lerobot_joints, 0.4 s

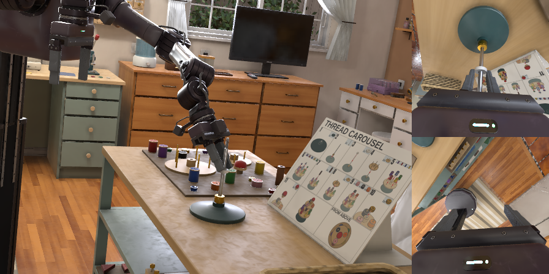R joints 6 125 0 128 -71 31 131, 366 -355 340, 0 0 -100, 0 -100 0, 110. L joints 69 4 -84 60 -42 -38 104, 678 -80 135, 59 -20 -78, 32 95 0, 26. Torso joints 823. Base. Camera 1076 -1536 542, -29 93 -22, 94 32 13
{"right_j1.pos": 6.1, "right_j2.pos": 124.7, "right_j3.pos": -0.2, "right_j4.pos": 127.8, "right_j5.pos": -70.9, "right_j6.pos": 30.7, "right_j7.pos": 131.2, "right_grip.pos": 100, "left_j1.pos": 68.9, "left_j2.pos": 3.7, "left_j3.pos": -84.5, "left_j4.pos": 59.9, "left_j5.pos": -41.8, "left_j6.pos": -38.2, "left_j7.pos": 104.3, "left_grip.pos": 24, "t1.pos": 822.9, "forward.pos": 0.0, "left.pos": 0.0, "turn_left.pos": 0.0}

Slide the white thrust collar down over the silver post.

{"right_j1.pos": 6.3, "right_j2.pos": 124.7, "right_j3.pos": -0.3, "right_j4.pos": 127.8, "right_j5.pos": -71.0, "right_j6.pos": 30.9, "right_j7.pos": 131.2, "right_grip.pos": 100, "left_j1.pos": 64.8, "left_j2.pos": 1.5, "left_j3.pos": -88.6, "left_j4.pos": 53.6, "left_j5.pos": -33.1, "left_j6.pos": -35.4, "left_j7.pos": 99.7, "left_grip.pos": 0, "t1.pos": 822.3, "forward.pos": -0.2, "left.pos": 0.2, "turn_left.pos": 0.0}
